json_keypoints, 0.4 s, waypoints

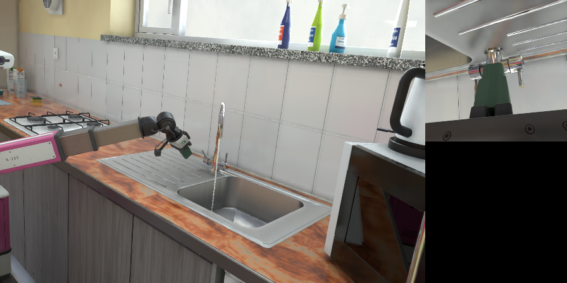R 406 742 998, 12 62 -78, -98 19 0, 0. Camera 1486 -306 1430, -65 72 -24, 72 68 10
{"arm": {"points": [391.4, 667.7, 1091.1, 415.5, 739.8, 997.8, 395.9, 743.6, 997.7]}}

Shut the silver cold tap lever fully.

{"arm": {"points": [377.8, 714.1, 1057.9, 402.7, 794.7, 971.9, 383.0, 798.4, 972.0]}}
